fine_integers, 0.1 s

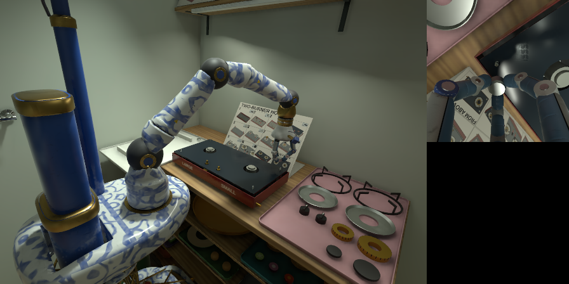R 565 -205 122, 0 -2 -100, -47 88 -2, 20, tips 0 -19 145, 16 8 145, -15 8 145. Base. Camera -230 -584 527, 66 65 -38, 71 -70 4
56523,-20474,12206,7527,-30467,300,2035,0,-1897,14549,1590,835,14535,-1543,845,14538,0,0,0

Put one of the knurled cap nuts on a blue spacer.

56420,-20560,12080,7512,-30473,318,531,0,-1097,14149,690,235,14035,-643,245,14038,1,-1,1
